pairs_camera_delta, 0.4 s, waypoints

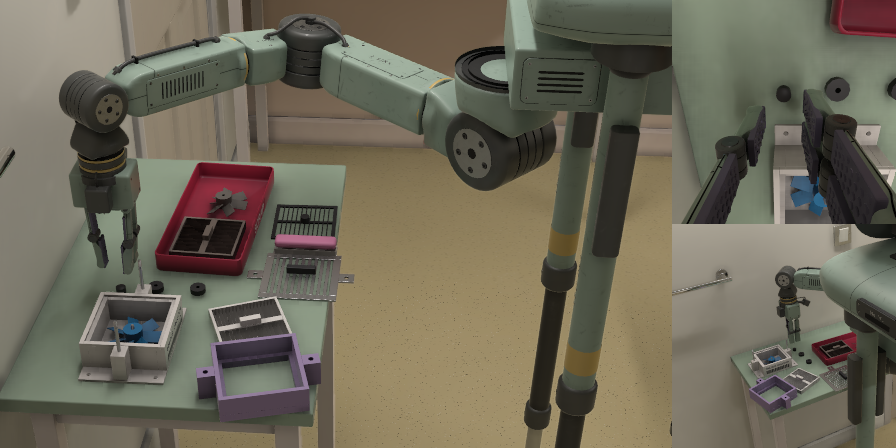R -317 45 1566, 1 84 54, 100 4 -7, 28. Base. Camera 1690, 0 -84 -54

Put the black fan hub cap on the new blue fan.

position x=-1 y=+20 z=+13 rotation rx=+0.2 ry=-0.1 rz=+0.2 | base forward=+0 left=+0 turn_left=+0.0
